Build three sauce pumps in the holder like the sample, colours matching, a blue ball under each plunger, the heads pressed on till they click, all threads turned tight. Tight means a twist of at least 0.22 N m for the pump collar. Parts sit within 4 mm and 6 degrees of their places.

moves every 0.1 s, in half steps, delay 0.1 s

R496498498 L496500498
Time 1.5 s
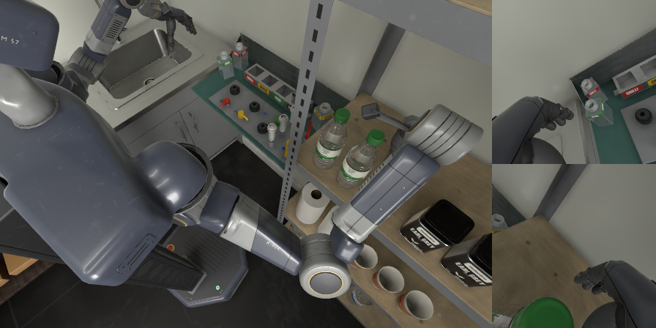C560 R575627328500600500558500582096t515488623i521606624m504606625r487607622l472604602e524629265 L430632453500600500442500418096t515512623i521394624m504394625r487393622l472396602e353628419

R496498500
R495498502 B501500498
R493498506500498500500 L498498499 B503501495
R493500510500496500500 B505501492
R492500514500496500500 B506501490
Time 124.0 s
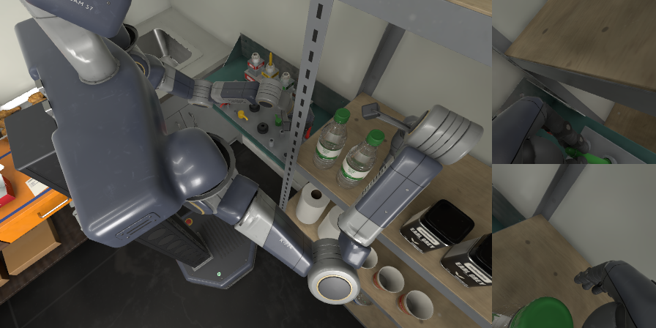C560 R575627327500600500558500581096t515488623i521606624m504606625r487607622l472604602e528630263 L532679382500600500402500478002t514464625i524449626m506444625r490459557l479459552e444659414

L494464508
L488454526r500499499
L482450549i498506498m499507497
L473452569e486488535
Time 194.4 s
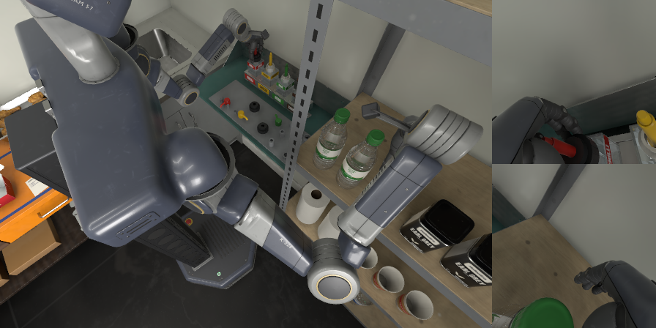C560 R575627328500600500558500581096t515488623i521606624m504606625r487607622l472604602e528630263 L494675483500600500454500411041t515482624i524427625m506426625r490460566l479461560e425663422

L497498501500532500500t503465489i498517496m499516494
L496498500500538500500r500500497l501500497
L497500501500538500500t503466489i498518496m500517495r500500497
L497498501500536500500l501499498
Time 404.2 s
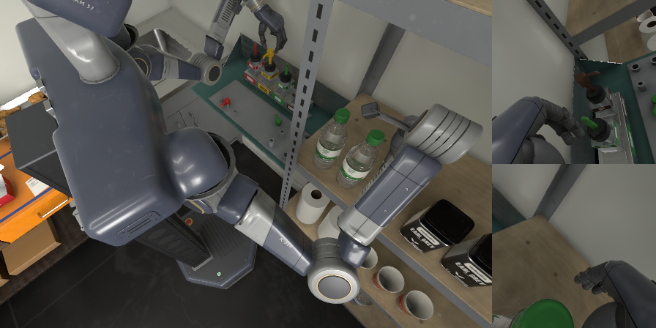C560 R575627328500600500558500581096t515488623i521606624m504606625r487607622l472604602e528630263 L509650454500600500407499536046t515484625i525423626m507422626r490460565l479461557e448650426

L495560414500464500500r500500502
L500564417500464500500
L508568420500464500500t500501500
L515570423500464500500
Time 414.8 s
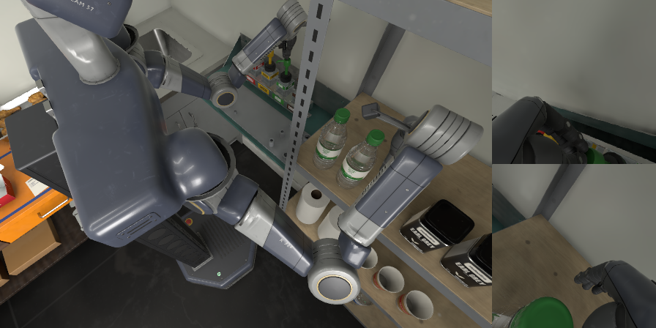C560 R575627327500600500558500581096t515488623i521606624m504606625r487607622l472604602e528630263 L523651450500600500505500400000t515459625i523448626m506449626r490460566l478461559e464647404

L496520500m499504498r500500497
L497528501t501488496i499505498m499505497r500500497
L497534503r500500497l501500498
L497538503i499505498l501500498
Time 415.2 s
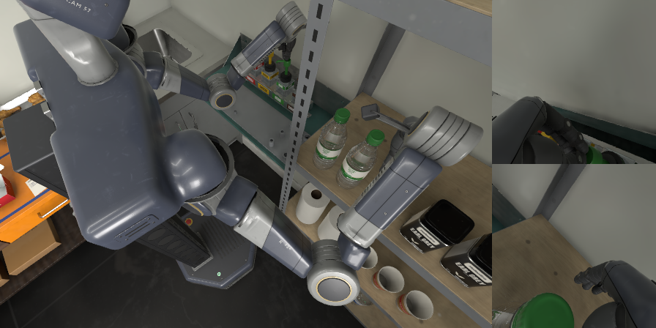C560 R574627327500600500558500581096t515488623i521606624m504606625r487607622l472604602e528630263 L523653450501600501505501400000t515457624i523450625m506450625r490460562l479461556e464648403

L496538505r500500497l500500498
L496538505l500500498
hold
L496530505r500499497l500499498
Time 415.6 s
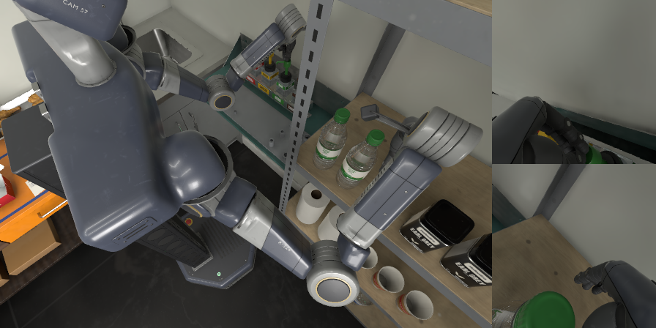C560 R574627327500600500558500581096t515488623i521606624m504606625r487607622l472604602e528630263 L524653450502600502505501400000t515457624i524450625m506450625r490460559l479460554e463648403

L496520505
L496506505
L495492502r500499499l500499499
L495482502l500499499
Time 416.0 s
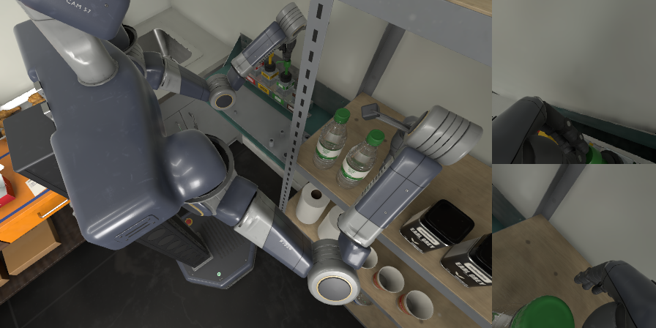C560 R575627328500600500558500582096t515488623i521606624m504606625r487607622l472604602e528630263 L524653450501600500505500400000t515457624i524450625m506451625r490459557l479459552e464648404

L494478499r499499499l500499499
L495484498r499499499
Lr499498499
hold
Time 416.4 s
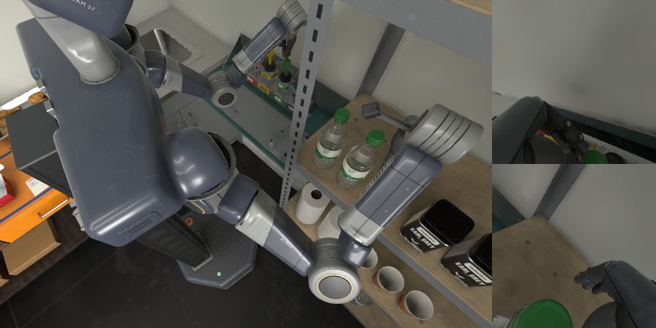C560 R574627327500600500558500581096t515488623i521606624m504606625r487607622l472604602e528630263 L523650450500600500505500400000t515457624i524449625m506450625r490458556l478458551e465646404

hold
hold
Lt500497499i499502499m500501499
L496496498500512500500t500499500i500499500m500499500
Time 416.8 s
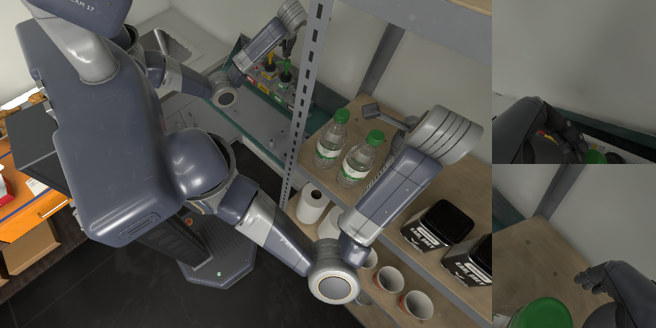C560 R575627328500600500558500581096t515488623i521606624m504606625r487607622l472604602e528630263 L524650450500600500505500400000t515457624i524449625m506450625r490457556l478458551e465646404

L500490496500534500500t500509501i501490501m500489501r500502503l501501503
L502494496498552499500t500520501i500481501m500479501r500501505l501503505
L501506498498560499500t500523500i500478500m500478500r500502506l501502507
L497516501498564499500
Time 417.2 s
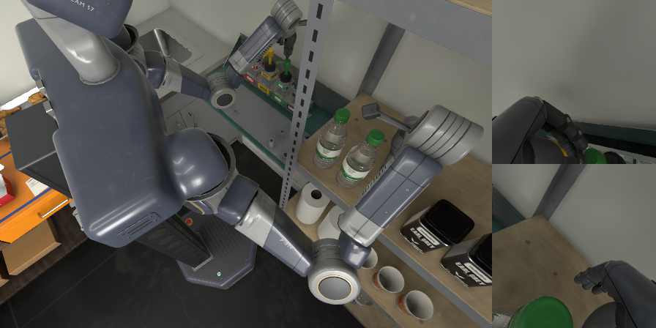C560 R575627327500600500558500581096t515488623i521606624m504606625r487607622l472604602e528630263 L524649449500600500476500403018t515469625i524437626m506436626r490459560l479460555e461650405

L497516501499564497500r500500502l500500504
L497518501501550498500r500500502l500500502
L496522500500524500500m500499500r500500502
L496524500500506500500r500500502
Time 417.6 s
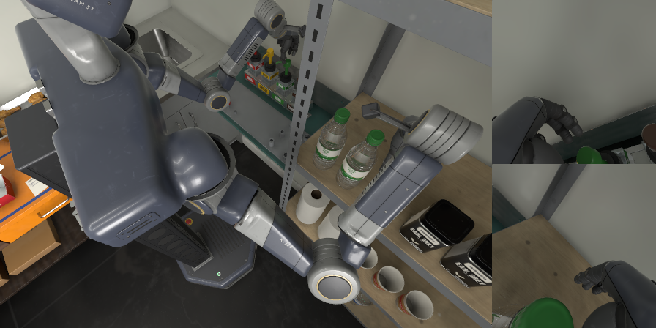C560 R574627328500600500558500582096t515488623i521606624m504606625r487607622l472604602e528630263 L524653450500600500440500420041t515481624i524425625m506426625r490459563l478461559e455655407

L497524501r500500502
L497518501
Lr500501501
L496502500
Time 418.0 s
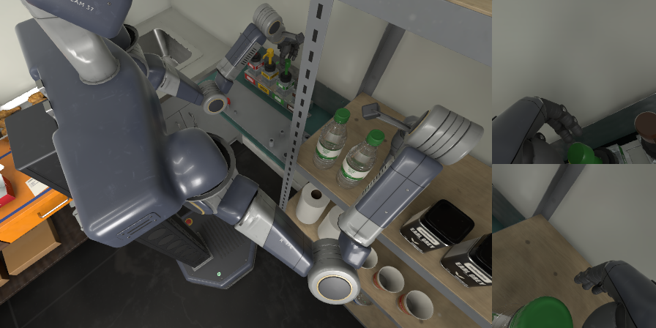C560 R575627327500600500558500581096t515488623i521606624m504606625r487607622l472604602e528630263 L525658450500600500439500421042t515482624i524425625m506425625r490459565l478461559e454657406

hold
hold
Lt500495500i500505500m500505500
hold
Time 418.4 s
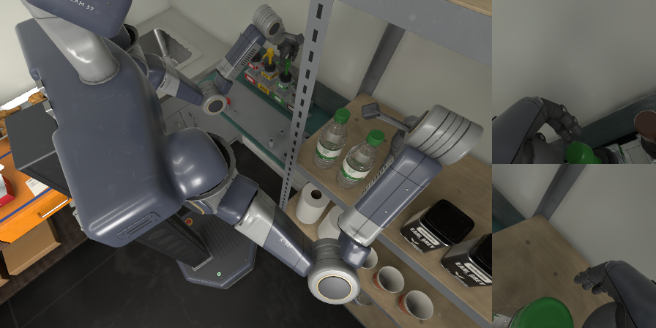C560 R575627327500600500558500581096t515488623i521606624m504606625r487607622l472604602e528630263 L524658450500600500439500421040t515481624i524426625m506426625r490460566l478461559e453657406

Li500505500m500505500
Lt500496500i500506500m500505500
Lt500496500i500505500m500505500
Li500506500m500505500
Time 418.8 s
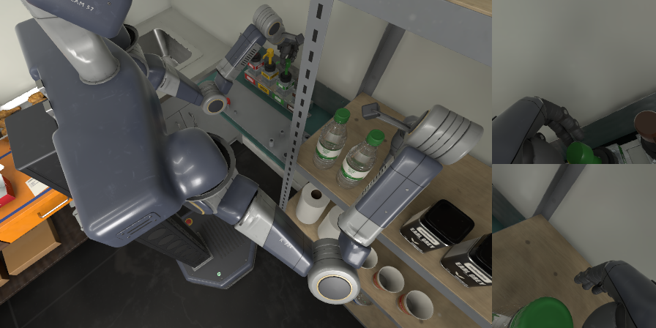C560 R575627327500600500558500581096t515488623i521606624m504606625r487607622l472604602e528630263 L524658450500600500439500421027t515475624i524433626m506433625r490460566l478461559e453657406

Lt500496500i500506500m500505500
Lt500496500i500506500m500505500
Lt500501500i499501500m500505500
Lt500495499i499503499m500501499
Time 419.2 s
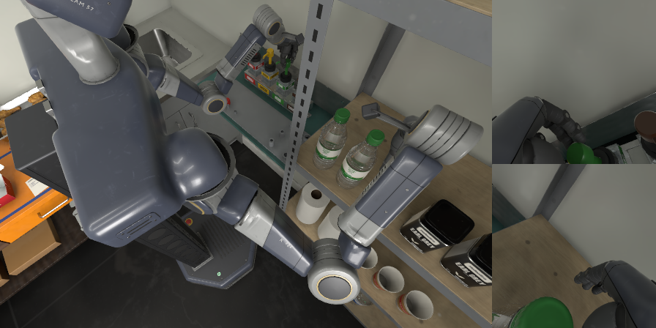C560 R575627327500600500558500581096t515488623i521606624m504606625r487607622l472604602e528630263 L524658450500600500439500421023t515475625i524437626m506437626r490460566l478461559e453657406

Lt501489497i499504498m500502498r500499498l501500498
Lt501484496i499506498m500503498r500500497
Lm500505498l501500497
Li499508498m500506498r500500497
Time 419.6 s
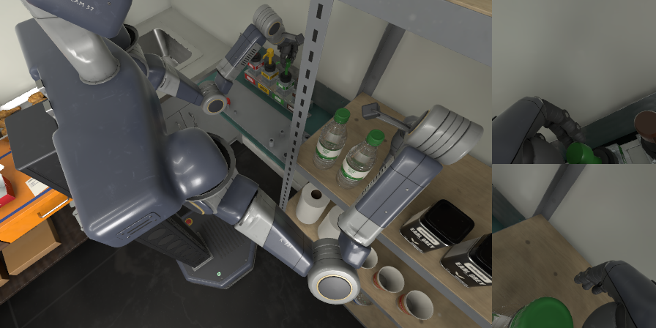C560 R575627327500600500558500581096t515488623i521606624m504606625r487607622l472604602e528630263 L524658450500600500439500421021t515473624i524437626m506437625r490460563l479461557e453657406

Lr500500497l501500497
hold
Lr500500497l500500498
L497498501500494500500l500500498
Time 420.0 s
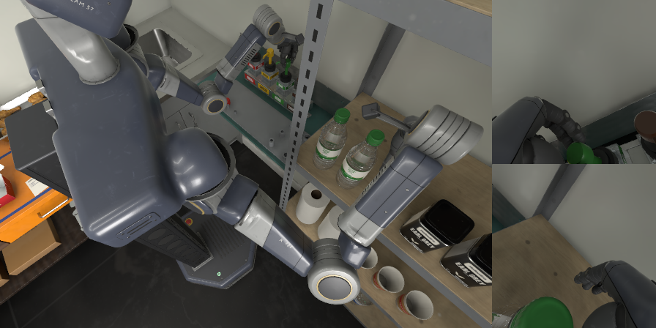C560 R575627327500600500558500581096t515488623i521606624m504606625r487607622l472604602e528630263 L524658450500600500439500421021t515473624i525437626m507437625r490460560l479461555e453657406

L498498499500480500500
L498498499500468500500r500499498l500499498
L498498499500466500500
L498498499500466500500
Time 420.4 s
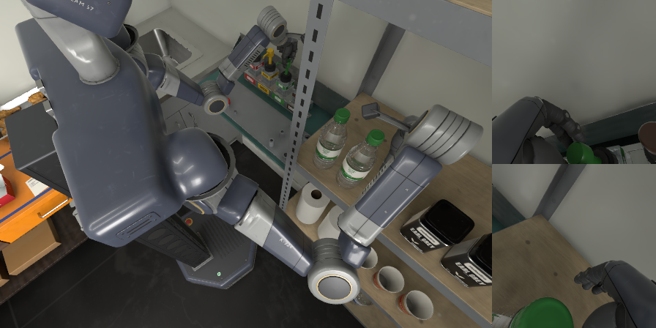C560 R575627327500600500558500581096t515488623i521606624m504606625r487607622l472604602e528630263 L525658449500600499456499410021t515473624i525437626m507437625r490459558l479460552e456656404

L497498501501466498500r500499499l500499499
L496500500500466500500
L497500501500466500500
L497498501500466500500r500499499l500499499
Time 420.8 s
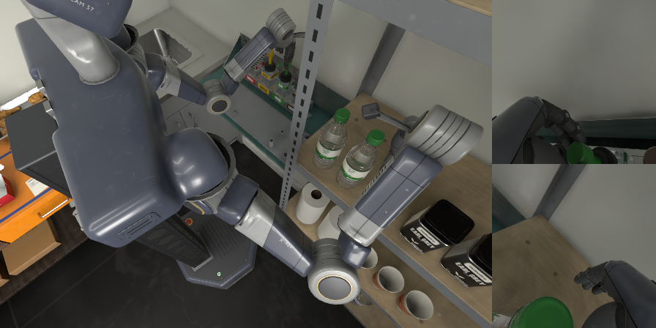C560 R575627327500600500558500581096t515488623i521606624m504606625r487607622l472604602e528630263 L525658449501600500481500402021t515473624i525437626m507437625r490459557l478459551e459653403

L496498500500466500500
L497498501500466500500
L497500501500466500500
L496498500500474500500
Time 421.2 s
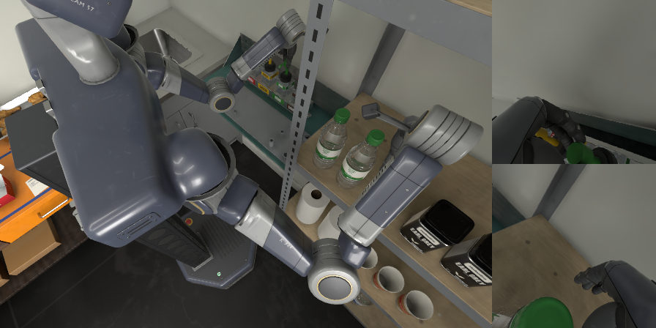C560 R575627327500600500558500581096t515488623i521606624m504606625r487607622l472604602e528630263 L525658450501600500507500400021t515473624i525437626m507437625r490458556l478458551e463649402

L496498500500488500500
hold
hold
L497500501t501490498i499506499m500504499r500499500
L497502501t500497499i500502499m500501499
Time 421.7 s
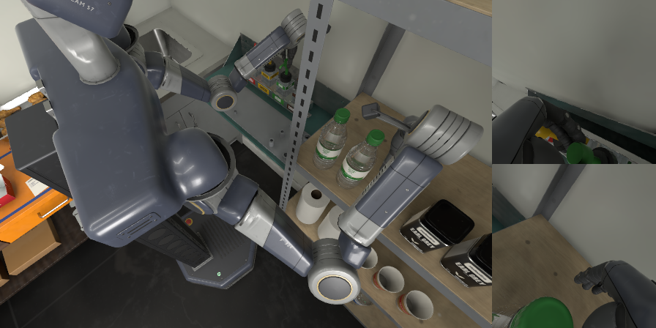C560 R575627327500600500558500581096t515488623i521606624m504606625r487607622l472604602e528630263 L525658450501600500513500401021t515473624i525437626m507437625r490458556l478458551e464648402

Lt500501500i500499500m500499500r500501500
L497498501t500502500i500498500m500498500r500501500
L497482501t500503500i500496500m500496500
L496466500t500504500i500496500m500496500
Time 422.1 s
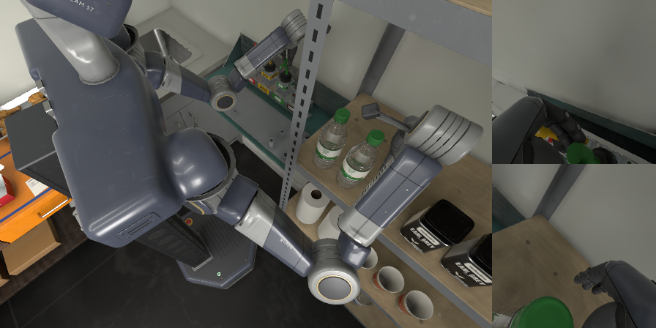C560 R575627327500600500558500581096t515488623i521606624m504606625r487607622l472604602e528630263 L525657450500600500513500401025t515475624i525436626m507435625r490458556l478458551e465647402

L496458500t500506500i499491500m500492500r500500503l500502504
L494462499t500503500r500501503l500501503
L496476500r500501507l501502506
hold
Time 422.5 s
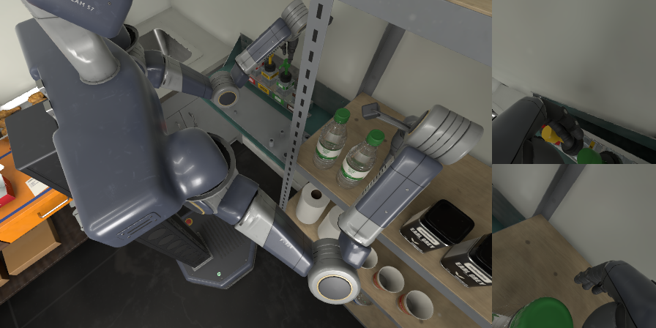C560 R575627327500600500558500581096t515488623i521606624m504606625r487607622l472604602e528630263 L524650450501600500513500401038t515480624i524427626m507427625r491459559l478459554e467644403

Ll500500503
Lr499500502l500500502
L494500499t500503500i500497499m500496500r499500502l500500502
L483504494500502500500t500507500i500493499m500492500l501501502
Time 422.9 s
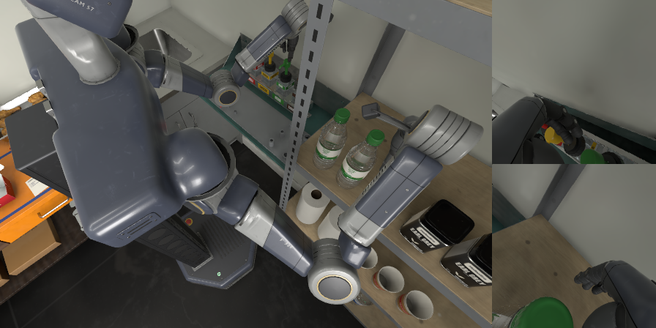C560 R575627327500600500558500581096t515488623i521606624m504606625r487607622l472604602e528630263 L524649450500600500513500401038t515480624i524426626m507427625r490459564l478460558e467644403

L467508490500508500500t500507500r500500502
L448516483500526500500i500496500
L431524478500544500500
L423526476500556500500
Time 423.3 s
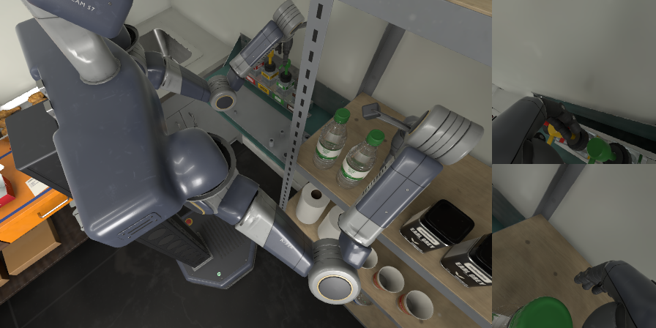C560 R575627327500600500558500581096t515488623i521606624m504606625r487607622l472604602e528630263 L516652447500600500499500400052t515487624i524420625m507419625r490460566l479461559e458655401

L423526476500562500500
L422528478500564500500
L421530480500564500500
L423530481500564500500
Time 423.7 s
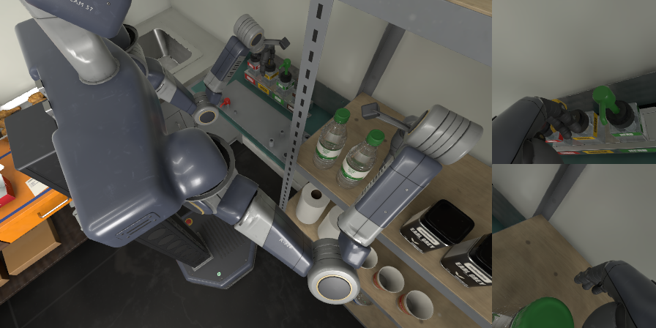C560 R574627327500600500558500581096t515488623i521606624m504606625r487607622l472604602e528630263 L500659441500600500453500412053t515487624i524419625m507419625r490460566l479461559e438668399

L424532483498562499500
L423536490497562501500
L424538494499564502500
L430544505500564500500
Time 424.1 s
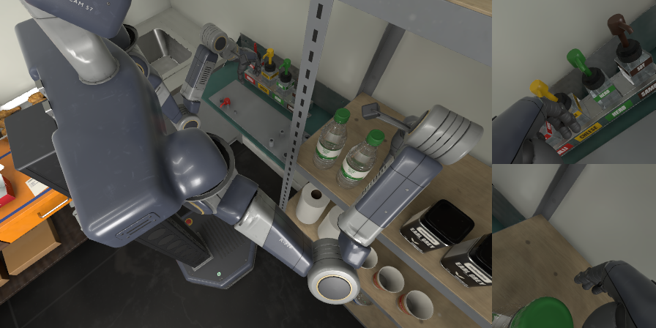C560 R574627327500600500558500581096t515488623i521606624m504606625r487607622l472604602e528630263 L483666438500600499418499443053t515487624i524419625m507419625r490460566l479461559e422674393

L437550518500564500500
L444556527500566500500
L447560529500562500500
L449566521500544500500
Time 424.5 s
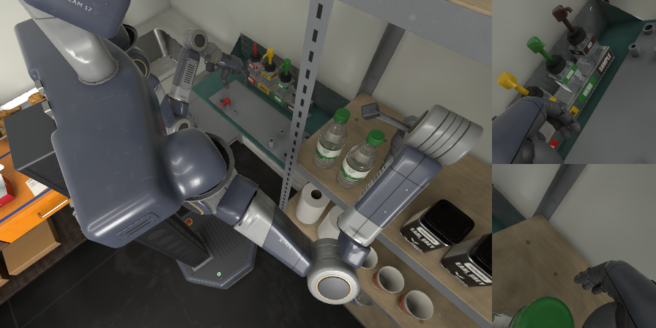C560 R574627327500600500558500581096t515488623i521606624m504606625r487607622l472604602e528630263 L470678442500600499401499488053t515487624i524419625m507419625r490460566l479461559e416675391

L452568509500524500500
L461554500500510500500
L475536497
L487518499
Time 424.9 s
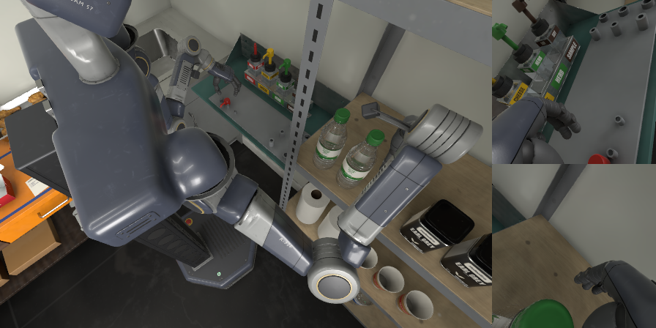C560 R574627328500600500558500581096t515488623i521606624m504606625r487607622l472604602e528630263 L461691444500600499400500504053t515487624i524419625m507419625r490460566l479461559e412675386

hold
hold
hold
L498506499t500495500i500504500m500504500
